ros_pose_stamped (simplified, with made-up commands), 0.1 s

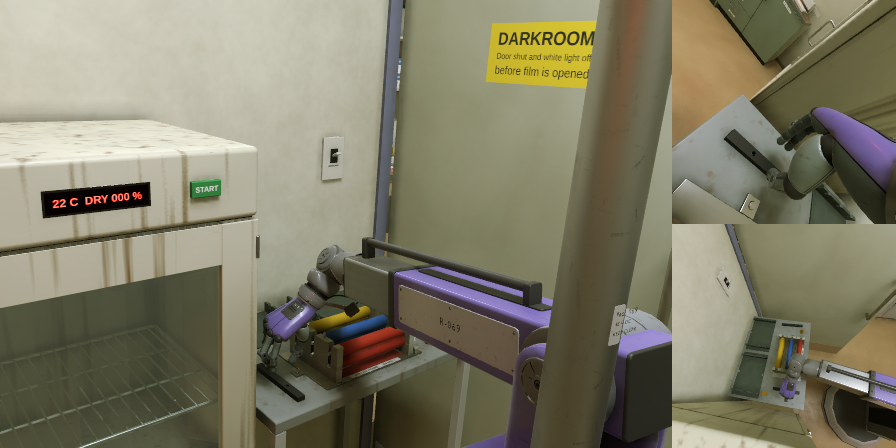R 680 104 52, 21 4 -98, -20 98 0, 36, tips 15 22 122, 23 73 123, 6 73 123, -8 31 78, -18 32 70. Base. Camera -314 550 652, 84 -47 -26, -48 -88 5
pose: {position: {x: 0.6803, y: 0.1044, z: 0.0524}, orientation: {x: -0.098, y: 0.990, z: 0.011, w: 0.105}}
gripper: {position: 0.0364}
thumb: {thumb_x: 0.0154, thumb_y: 0.0216, thumb_z: 0.1217}
index: {index_x: 0.0233, index_y: 0.0729, index_z: 0.1229}
middle: {middle_x: 0.0063, middle_y: 0.0731, middle_z: 0.1231}
ring: {ring_x: -0.0083, ring_y: 0.0313, ring_z: 0.0780}
little: {little_x: -0.0182, little_y: 0.0322, little_z: 0.0700}
base: {forward: 0.0000, left: 0.0000, turn_left: 0.000}

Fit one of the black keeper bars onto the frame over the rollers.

pose: {position: {x: 0.6812, y: 0.1046, z: 0.0491}, orientation: {x: -0.094, y: 0.990, z: 0.010, w: 0.104}}
gripper: {position: 0.0350}
thumb: {thumb_x: 0.0153, thumb_y: 0.0232, thumb_z: 0.1217}
index: {index_x: 0.0233, index_y: 0.0714, index_z: 0.1229}
middle: {middle_x: 0.0063, middle_y: 0.0712, middle_z: 0.1231}
ring: {ring_x: -0.0084, ring_y: 0.0306, ring_z: 0.0772}
little: {little_x: -0.0180, little_y: 0.0322, little_z: 0.0700}
